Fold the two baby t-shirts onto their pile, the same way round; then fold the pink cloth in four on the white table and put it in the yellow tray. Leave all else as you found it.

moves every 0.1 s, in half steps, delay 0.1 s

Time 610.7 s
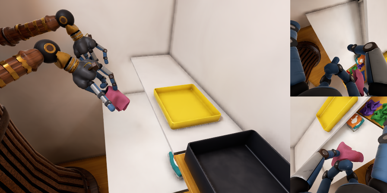C536 R467603399572567519436574482000t500493677i653500650m500513680r526500614e359565299 L435608463543590504569464563042t500552679i639500661m500491679r526500613e305562438

hold
L499496497
hold
L499498497
hold
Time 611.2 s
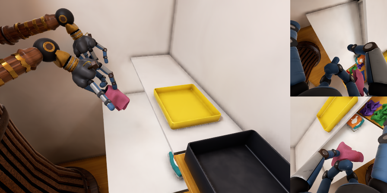C536 R467602399572567519436574482000t500493677i653500650m500513680r526500614e359563299 L435607463543590504569464563042t500552679i639500661m500491679r526500613e305561438

hold
hold
hold
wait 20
R502492495
R505486489
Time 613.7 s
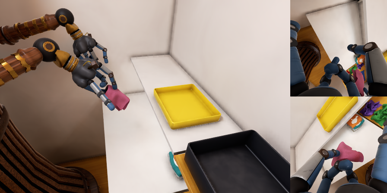C536 R467602399572567519436574482000t500493677i653500650m500513680r526500614e359563299 L435607463543590504569464563042t500552679i639500661m500491679r526500613e305561438

R507480485
R509474480
R515466476501500498500
R520460474
R524460471501500498500
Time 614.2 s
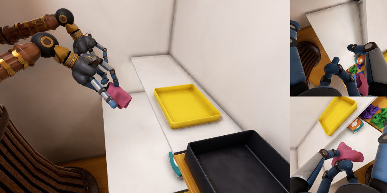C536 R471594394572566520436575482000t500493677i653500650m500513680r526500614e358562298 L435607463543590504569464563042t500552679i639500661m500491679r526500613e305561438

R526462472501500498500
R530464472502502496500
R532464473
R534470474499500497500
R536472473499500497500
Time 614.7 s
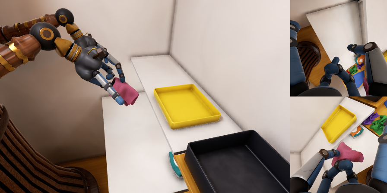C536 R480584387574565520438576483000t500493677i653500650m500513680r526500614e360563298 L435607463543590504569464563042t500552679i639500661m500491679r526500613e305561438

R540474474
R541476477501500498500
R542478479502500496500
R544480480
R546482481
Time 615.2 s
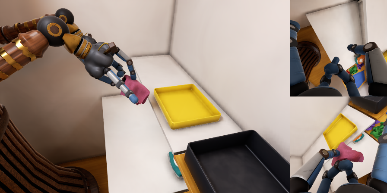C536 R492578381575563520439578483000t500493677i653500650m500513680r526500614e365565301 L435607463543590504569464563042t500552679i639500661m500491679r526500613e305561438

R547484484501500498500
R549486485
R546488486
R541490488501500498500
R534492489
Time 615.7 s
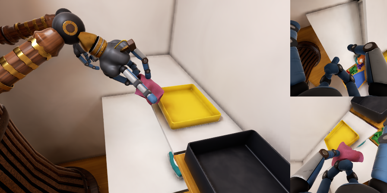C536 R505575378575562521440578484000t500493677i653500650m500513680r526500614e372567306 L435607463543590504569464563042t500552679i639500661m500491679r526500613e305561438

R524496491
R516496494
R508496497
R501498498
hold
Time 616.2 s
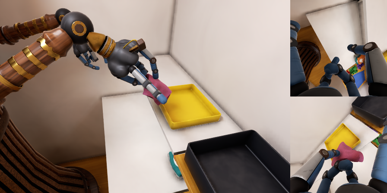C536 R510575377576562521440578484000t500493677i653500650m500513680r526500614e375568308 L435607463543590504569464563042t500552679i639500661m500491679r526500613e305560438

hold
hold
hold
R496498498
hold
hold
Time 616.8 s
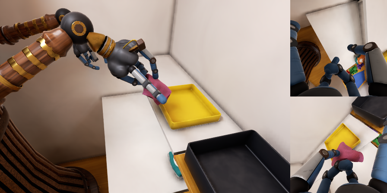C536 R509575377576562521440578484000t500493677i653500650m500513680r526500614e375568308 L435607463543590504569464563042t500552679i639500661m500491679r526500613e305560438

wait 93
Lt500519501
Lt500520502
Lt500520501
Lt500520499
Lt500520498
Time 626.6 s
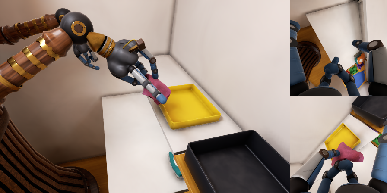C536 R509575377576562521440578484000t500493677i653500650m500513680r526500614e375568308 L435607463543590504569464563065t500575681i639500661m500491679r526500613e305560438

Lt500516498
Lt500510499
Lt500507500
Lt500506500
Lt500505500
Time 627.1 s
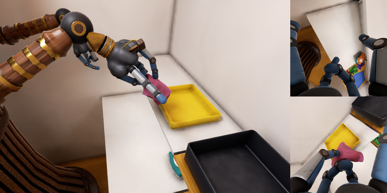C536 R509575377576562521440578484000t500493677i653500650m500513680r526500614e375568308 L435607463543590504569464563088t500598679i639500661m500491679r526500613e305560438

hold
hold
hold
hold
L496498498
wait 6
R502500501 L501494498499500497500
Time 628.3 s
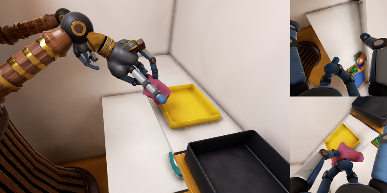C536 R509575377576562521440578484000t500493677i653500650m500513680r526500614e375568308 L435607463543590504569464563091t500601679i639500661m500491679r526500613e304560438

R509500504 L506488496495500496500
R517498506 L512482497494500495500
R523498508 L519478497494500495500
R530498511 L524472495493502492500
R535500514 L527468494489502491500
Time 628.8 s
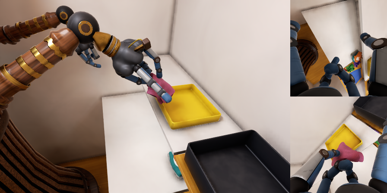C536 R515575379576562521440578484000t500493677i653500650m500513680r526500614e381568312 L440602462548588499567465565091t500601679i639500661m500491679r526500613e308562437

R535498514503502499500 L527466493487502490500
R535498516 L529468493487502490500
R535498516 L529468493487502490500
R535498514 L531470494487502490500
R535498514 L532470492487502490500
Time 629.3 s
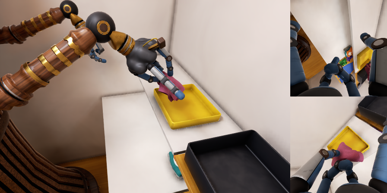C536 R526575384576562521440579485000t500493677i653500650m500513680r526500614e390569318 L449593460555582487565467568091t500601679i639500661m500491679r526500613e315564437

R535498516502500501500 L532470492487504490500
R535500516 L532472492485504489500
R535500514 L534474493483504488500
R534502513500502500500 L535474491483504490500
R533504515 L533474491484504491500
